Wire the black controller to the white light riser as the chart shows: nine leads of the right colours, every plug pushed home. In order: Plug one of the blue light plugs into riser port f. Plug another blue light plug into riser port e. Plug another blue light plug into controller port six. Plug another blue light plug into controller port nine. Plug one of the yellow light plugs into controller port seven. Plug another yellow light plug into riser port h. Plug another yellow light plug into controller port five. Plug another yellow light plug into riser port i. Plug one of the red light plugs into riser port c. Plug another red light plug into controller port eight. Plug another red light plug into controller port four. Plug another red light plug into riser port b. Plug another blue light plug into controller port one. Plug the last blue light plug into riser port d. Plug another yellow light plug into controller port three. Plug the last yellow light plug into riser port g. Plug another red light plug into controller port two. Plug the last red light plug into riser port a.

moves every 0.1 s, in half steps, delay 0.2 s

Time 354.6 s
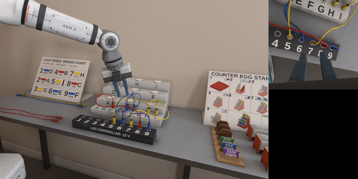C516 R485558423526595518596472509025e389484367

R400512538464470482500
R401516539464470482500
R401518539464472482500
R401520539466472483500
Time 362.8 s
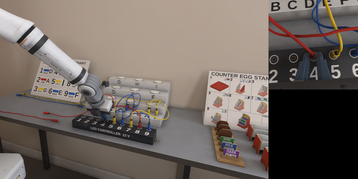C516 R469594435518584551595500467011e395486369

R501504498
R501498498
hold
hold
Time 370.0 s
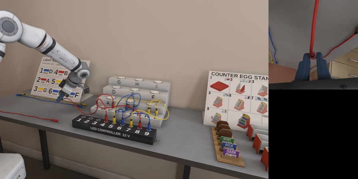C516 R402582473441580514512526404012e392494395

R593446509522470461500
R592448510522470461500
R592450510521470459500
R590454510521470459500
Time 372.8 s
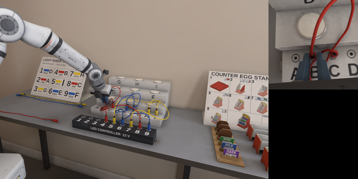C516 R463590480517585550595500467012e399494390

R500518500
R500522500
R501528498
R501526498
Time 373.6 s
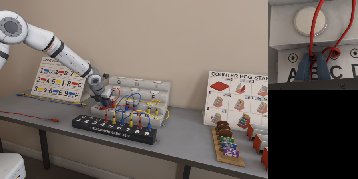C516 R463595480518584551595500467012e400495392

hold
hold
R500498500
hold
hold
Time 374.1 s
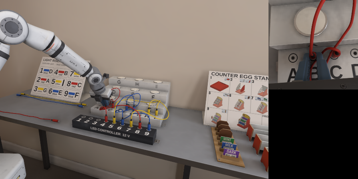C516 R463595480517585550595500467012e400495392

hold
R500498500500500500513
hold
hold
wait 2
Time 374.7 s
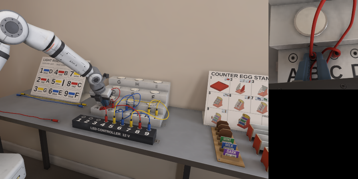C516 R463594480517585550595500468017e400495392

hold
R499498497
R496492489
R495478482
R493458477
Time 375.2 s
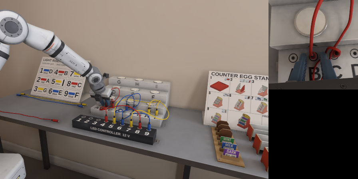C516 R462594479517585550595500468025e399495391

R493434477
R494412484
R496398494498498499500
R496398498495496498500
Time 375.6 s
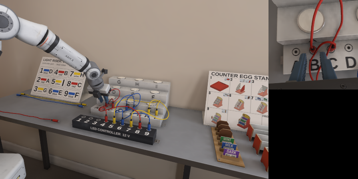C516 R461583475517585550595500467025e394490384

R494408499488490492497
R488428503477482488500
R482450505467476485500
R477470512462472483500
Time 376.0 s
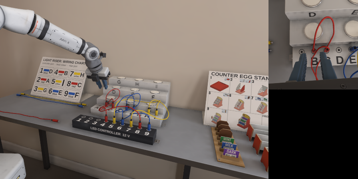C516 R459561475518588543597492475025e390487381

R472482514461470480500
R464492517461470480500
R461500520461470480500
R459504523461470480500
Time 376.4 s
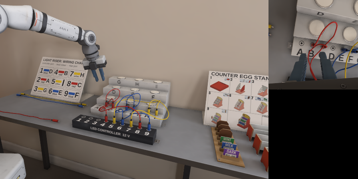C516 R454556477523594524597477498022e388490388

R456510524460470482497
R456514524460470482500
R455520526461470480500
R453524527461470480500
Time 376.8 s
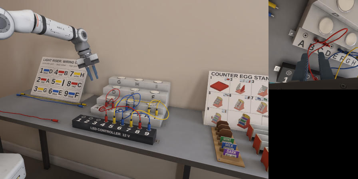C516 R445557482533594502590468528019e386494399

R453528527461470480500
R455532528461468480500
R456536529461468480500
R456542529460470482500
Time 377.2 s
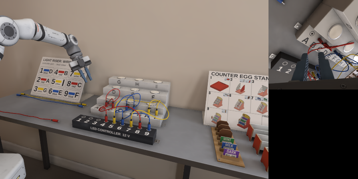C516 R435564489550585482573469560019e380500410

R456548529460470482500
R458554530461470480500
R462562527461470480500
R467570525462472481500
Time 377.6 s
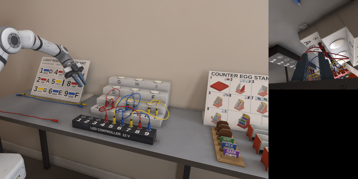C516 R426572494564572473556480580019e374509422

R473574521470476484500
R480572515479482488500
R487564510487490494500
R493546506495496498500
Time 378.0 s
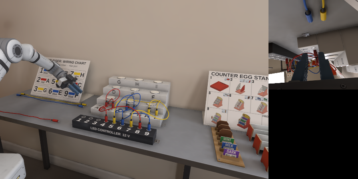C516 R420587499578556471538496593019e369520432

R497528503498498499500
hold
hold
hold
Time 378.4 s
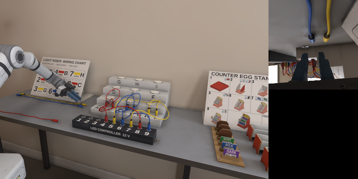C516 R418596500580553471534500594019e368523434

hold
R508510497
R514522493
R517532492499498502500
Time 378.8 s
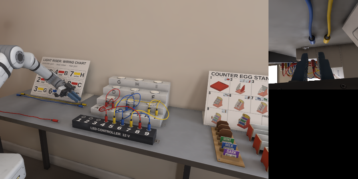C516 R418596500580553471534500594019e368523434

R515534496
R510528498
R503522499
R498512499
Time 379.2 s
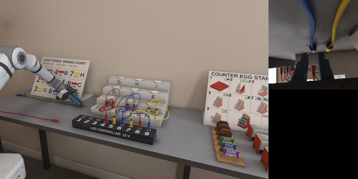C516 R422603499580553471534500594019e370525435

R500504500
hold
R500502500500500500481
hold
hold
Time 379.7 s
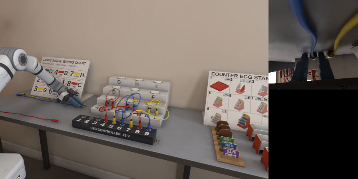C516 R422604499580553471533500594019e370526436

hold
hold
hold
hold
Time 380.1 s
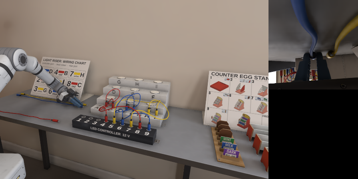C516 R422604499580553471534501594011e370526436

hold
R502494501502500501500
R503482499505502502500
R506468496513510506500
R511462496522518510500
R516464494530524516500
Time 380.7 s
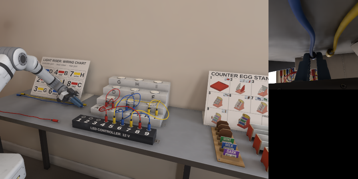C516 R422601498578556472536497593011e370523434

R518468488536528518500
R522470486539530520500
R524472485539530520500
R526474481539532520500
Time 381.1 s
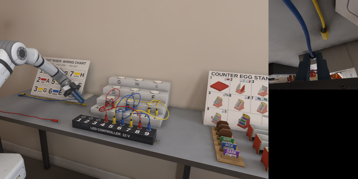C516 R426595497567569473553482583011e375515427

R526474477539532520500
R524476471539530520500
R522476466539530520500
R522478461539530520500
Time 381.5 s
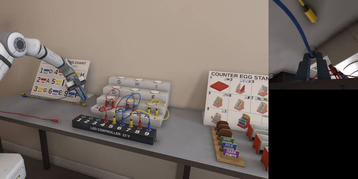C516 R431589492550585482573469561011e381505417

R521478457539530522500
R518480449539530520500
R517482442539532520500
R514484434539532520500
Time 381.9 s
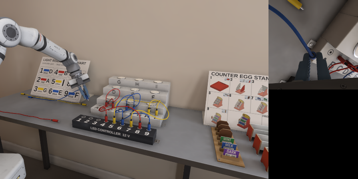C516 R436585484535594499589467533011e384495401

R512488429539530520500
R509492425539530520500
R506494422539530520500
R505500419539530520500
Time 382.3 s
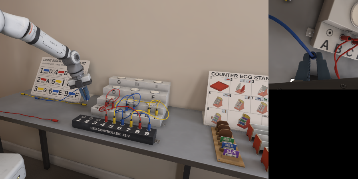C516 R438582469523595521597476502011e382486381

R505508421538530519500
R502518431530524516500
R501526444523520512500
R500526461514512508500
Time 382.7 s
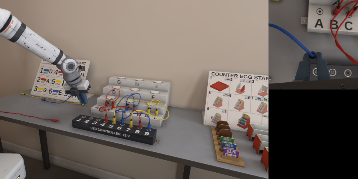C516 R439583452518588543597493475011e377482366

R501522478507506503500
R500512491
hold
hold
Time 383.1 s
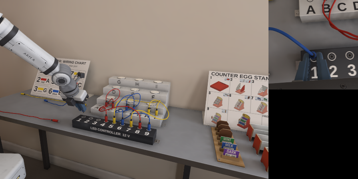C516 R439588445518585550595500467011e377481364

hold
hold
R501508503
R500516504
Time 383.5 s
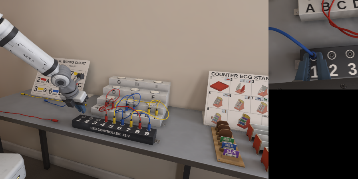C516 R439588445518585550595500467011e377481364

R499518502
R500514500502500501500
R500514500
R500518500
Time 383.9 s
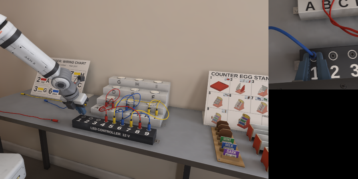C516 R439591445517585551595500467011e378482365

R500522500
R500526500
R500522500
hold
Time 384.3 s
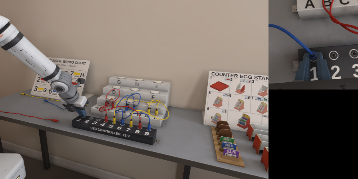C516 R439595445518584552595500467011e380482367

R500506500
R500500500
R500498500
hold
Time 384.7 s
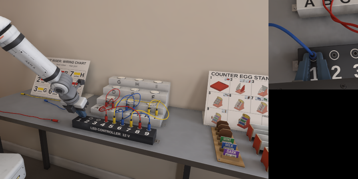C516 R439595445517584551595500467011e380482367

hold
R500498500500500500513
hold
hold
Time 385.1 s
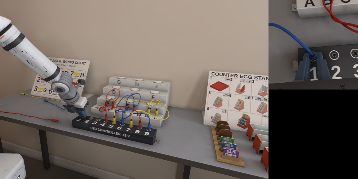C516 R439595445517584551595500467013e380482367

hold
R498498499
R496492494
R495484487
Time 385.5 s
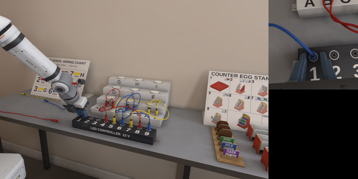C516 R439594445517584551595500467024e380482367

R494464480
R493444477
R493420482499502502500
R493408490498504505500
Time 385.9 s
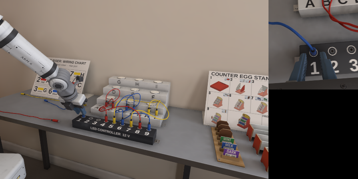C516 R438587441517584551595500467024e374481361

R490414502496510514500
R484428511494518524500
R472452523490528533500
R461470533487532538500
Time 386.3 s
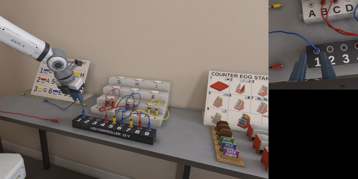C516 R435568442511588546590511457024e367480354

R452486544488534541500
R444494552490534542500
R437498557490534542500
R433504562488534541500
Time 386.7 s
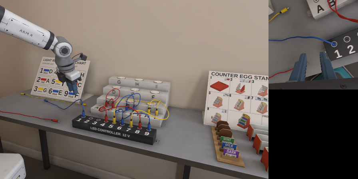C516 R426565450497592538573528438024e371480360

R429508565488534541500
R428512568490534542500
R426516572490536542500
R423518573489536543500
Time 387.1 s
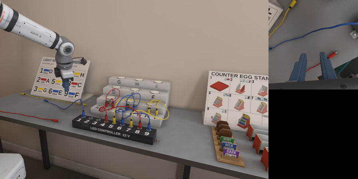C516 R411566464479592533544539419024e376482370

R423520575489534543500
R423524575490534542500
R422526577490534542500
R422528577490536542500
